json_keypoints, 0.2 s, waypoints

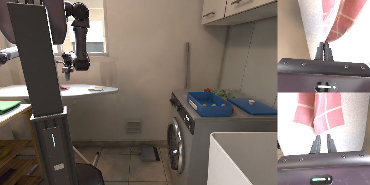R 477 -100 123, 19 13 -97, 90 -42 12, 16. L 583 84 180, 38 -1 -93, -81 48 -34, 2. Base. Camera -967 -122 407, 86 -41 -30, -43 -90 0
{"right": {"points": [454.1, -115.4, 240.1, 460.4, -92.3, 121.1, 492.9, -107.5, 125.3]}, "left": {"points": [538.3, 86.0, 291.4, 574.4, 89.7, 176.5, 592.3, 79.1, 183.9]}, "base": [0.0, 0.0, 0.000]}

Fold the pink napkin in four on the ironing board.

{"right": {"points": [461.5, -107.1, 216.3, 443.6, -70.7, 98.9, 501.6, -97.9, 99.2]}, "left": {"points": [537.6, 84.9, 292.2, 573.1, 89.0, 177.0, 592.5, 77.5, 185.0]}, "base": [-0.1, -0.2, 0.000]}
